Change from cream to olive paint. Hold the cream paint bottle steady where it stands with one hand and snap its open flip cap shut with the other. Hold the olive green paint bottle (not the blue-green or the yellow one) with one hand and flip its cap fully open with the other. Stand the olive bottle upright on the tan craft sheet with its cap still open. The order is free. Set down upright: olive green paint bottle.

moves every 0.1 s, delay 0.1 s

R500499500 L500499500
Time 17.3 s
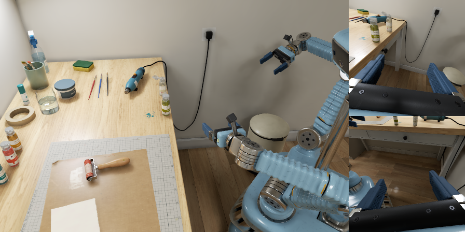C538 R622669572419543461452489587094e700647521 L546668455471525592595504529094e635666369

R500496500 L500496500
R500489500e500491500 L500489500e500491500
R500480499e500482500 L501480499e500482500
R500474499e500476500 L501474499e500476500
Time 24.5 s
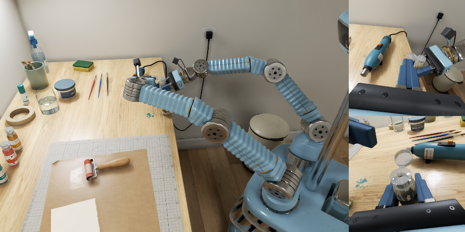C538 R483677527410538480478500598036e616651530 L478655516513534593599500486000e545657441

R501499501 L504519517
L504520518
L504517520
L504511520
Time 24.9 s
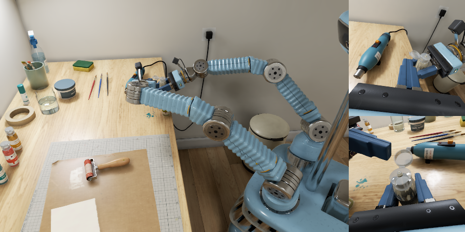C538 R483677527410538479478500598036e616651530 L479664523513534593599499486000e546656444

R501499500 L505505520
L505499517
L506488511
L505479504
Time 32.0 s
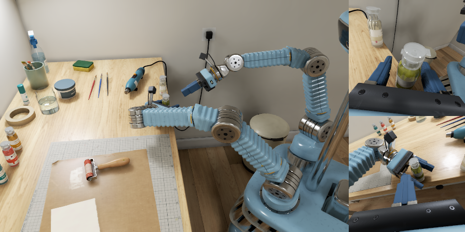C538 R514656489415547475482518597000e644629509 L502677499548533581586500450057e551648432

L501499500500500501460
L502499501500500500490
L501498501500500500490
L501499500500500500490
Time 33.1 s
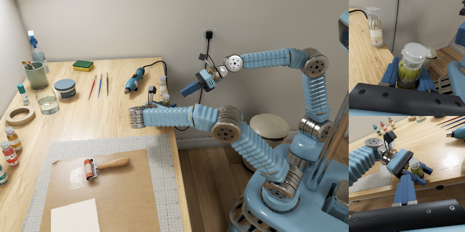C538 R512659488415547475482518597000e641630508 L502677499548533581586500450036e551648432

R482512495
R482510494
R483508496
R487504498
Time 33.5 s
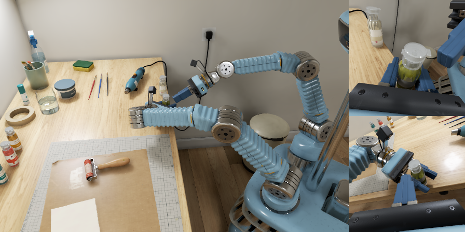C538 R504664486415547475482518597000e634634506 L502677499548533581586500450036e551648432

R492499500
R496493501
R499491501
R500489501
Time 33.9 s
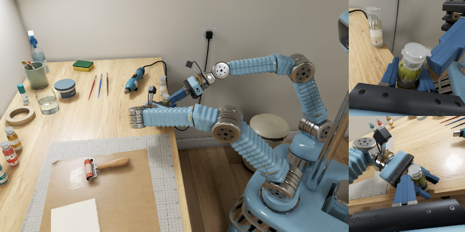C538 R501663486416548475482518597000e631635505 L501677499548533581586500450036e551648432

R500487502
R498483503
R496483505 L502500501
R492487506
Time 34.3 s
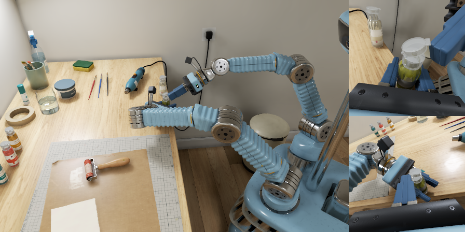C538 R500659487415547475482518597000e630635505 L501677499547533581586500450036e551648432

R490490508
R488493509
R486495511
R486498511
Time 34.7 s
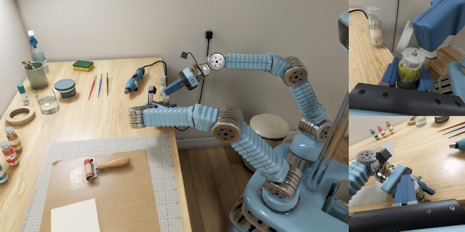C538 R495655490415547475482518597000e626638505 L502677499547533581586500450036e551648432

R488499509
R490499508
R492499507
R495500505
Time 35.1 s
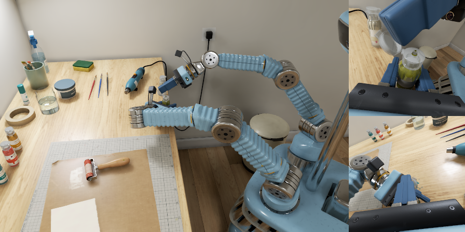C538 R489656494415547475482518597000e618644506 L502677499548533581586500450036e551648432

R500498502
R506493502
R512488504
R518484505
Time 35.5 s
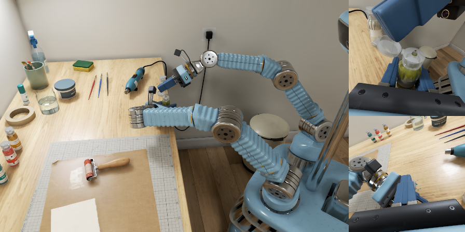C538 R490655495415547475482518597000e618644507 L502677499548533581586500450036e551648432

R521482505
R519483504
R515486504
hold
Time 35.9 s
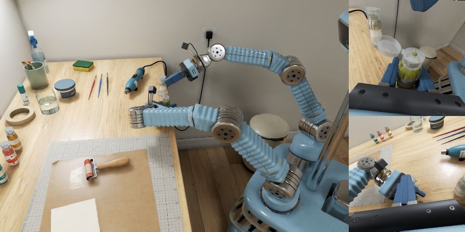C538 R498648497415547475482518597000e626638508 L502677499548533581586500449036e551648432

R504496501
hold
hold
R508493501 L501489500
R515488504 L500479498500499500500
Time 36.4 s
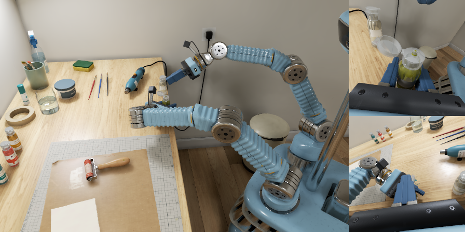C538 R499648497415547475482518597000e627637509 L502677499548533581586500450036e551648432

R524481506 L496474486500494500500
R528479507 L491476472500489500500
R526480506 L486483460500484500500
R519485505 L483490455500482500500
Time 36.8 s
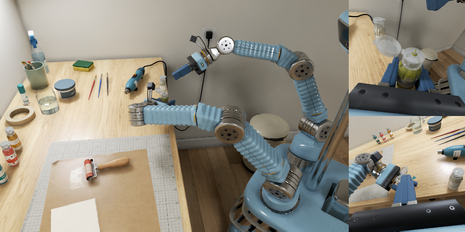C538 R508641500415547475482518597000e636633510 L499668491539533586591500459036e556644425

R510492503 L481494451500481500500
R505496502 L482494451499481500500
L482494449499480500500
L482494450500481500500
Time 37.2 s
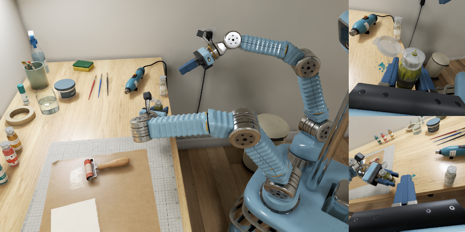C538 R511638501415547475482518597000e638632511 L491666472515534593599499485036e564639414

L482494450500481500500
L481495450499481500500
L482494449499481500500
L482495449500481500500
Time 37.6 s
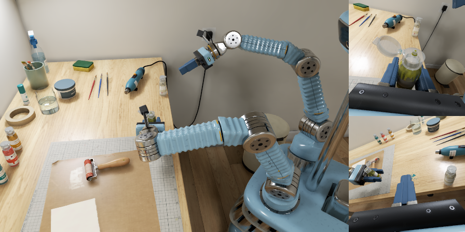C538 R511638501415547475482518597000e638632511 L483665451489534594599499512036e569637407

L482495448500480500500
L482496449500480500500
L482498448500481500500
L482503449500481501500
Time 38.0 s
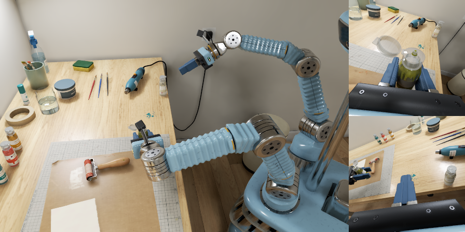C538 R511638501415547475482518597000e638632511 L476663429464534587592499538036e573636403

L482508450499481501500
L485510454499483500500
L489509463500486500500
L492506475500490500500
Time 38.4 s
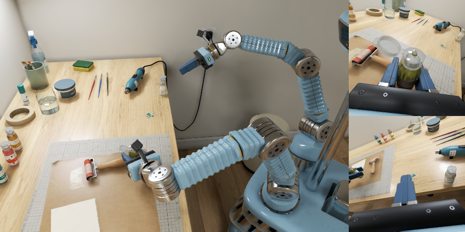C538 R511638501415547475482518597000e638632511 L469667409444534576580499560036e573637401

L496503487
hold
hold
hold
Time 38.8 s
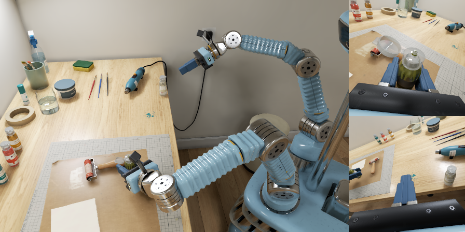C538 R511638501415547475482518597000e638632511 L467669404439534572576499565036e572637401

hold
L501507500
L501515500500500501500
L501518500
L502513500
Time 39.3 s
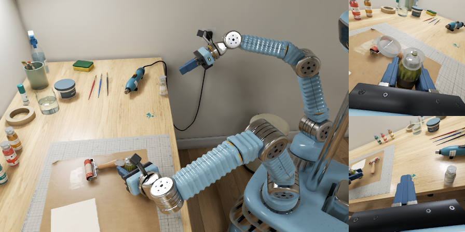C538 R511638501415547475482518597000e638632511 L467673404439534572576499565036e572637401

L502506500
L502501500500500500528
hold
hold
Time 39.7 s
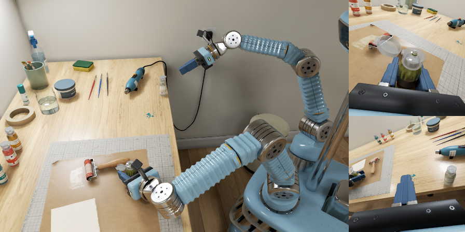C538 R511638501415547475482518597000e638632511 L467676404439533572576500565038e571638401

hold
hold
hold
L507494493
L514490484
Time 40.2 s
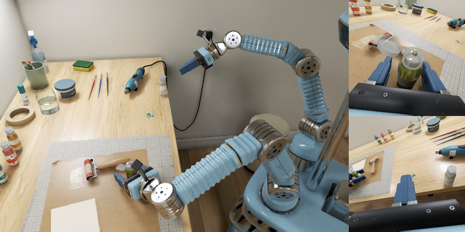C538 R511638501415547475482518597000e638632511 L468677404439534572576500565064e572638400

L522486474
L527483469
L529478467
L529475468
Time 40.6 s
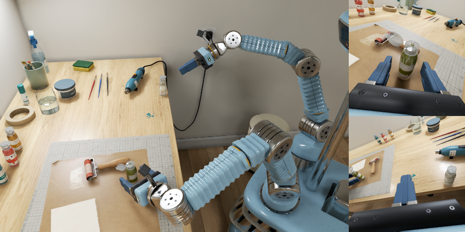C538 R511638501415547475482518597000e638632511 L475672395439533572576500565064e575636398

L523477475
L516482482
L508489491500500500500
hold
